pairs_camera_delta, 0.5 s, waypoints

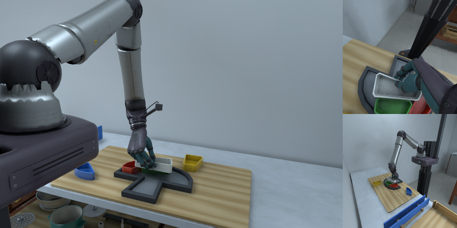R -69 180 910, 44 84 31, -31 46 -83, 1, tips 15 39 124, 24 53 126, 6 56 125, -10 43 56, -22 41 51. Base. Camera 501, 3 -97 -25

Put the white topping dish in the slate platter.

position x=-1 y=+7 z=+1 rotation rx=+0.8 ry=+0.3 rz=-0.8 grip=-1 thumb thumb_x=+2 thumb_y=+10 thumb_z=-3 index index_x=-1 index_y=-4 index_z=-2 middle middle_x=+0 middle_y=-4 middle_z=-2 ring ring_x=+0 ring_y=+0 ring_z=+0 little little_x=+1 little_y=-1 little_z=+1
